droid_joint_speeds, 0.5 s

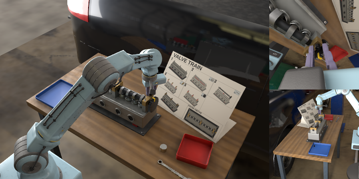R joints 37 41 36 82 -47 77 -72, 614 -161 192, 0 0 -100, 80 -60 0, 21. Torso joints 493. Base. Camera -224 -666 1030, 63 44 -64, 57 -82 0

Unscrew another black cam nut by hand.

[-0.30, -0.05, -0.47, -0.08, 0.33, -0.05, 1.83, 0.71, 0.000, 0.000, 0.000, 0.000]
